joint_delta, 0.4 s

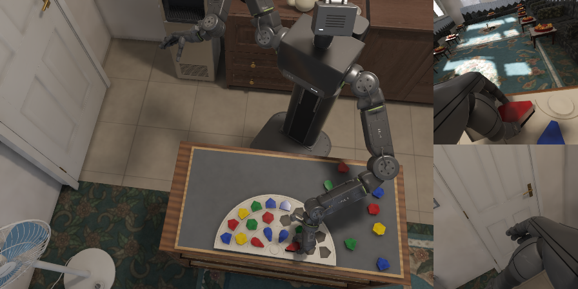R joints 30 139 -21 140 -117 63 -8, 396 -459 468, 84 -10 -53, -15 -99 -6, 81, tips 13 -10 103, 18 89 104, 3 90 105, -11 90 102, -24 88 86. L joints 54 49 -73 79 27 -53 109, 638 331 60, 32 -27 -91, -63 -78 0, 18, tips 12 -17 104, 12 -59 105, 6 -37 53, -9 -35 47, -18 -35 43. Torso joints 767. Base. Camera 962 266 1570, -30 -28 -91, -60 80 -5

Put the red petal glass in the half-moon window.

R499500500499500500500500 L496493501493487499511485t502490498i501511498m500500501r499499500l500500500 B500500500
